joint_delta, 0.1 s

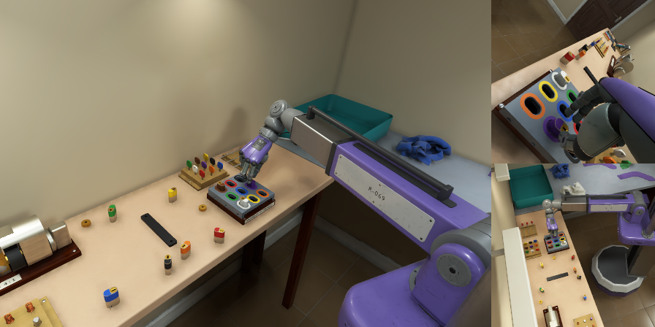R joints -6 90 153 39 -98 -115, 637 176 83, 13 11 -99, -50 86 3, 23, tips 15 29 122, 24 68 123, 6 66 123, -7 28 65, -17 30 57. Torso joints 644. Base. Camera -134 577 684, 76 -37 -54, -39 -92 8

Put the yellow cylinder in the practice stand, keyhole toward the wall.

R464513480503618650506t500497500i500502500m500503500r499502507l500501509 B500500500
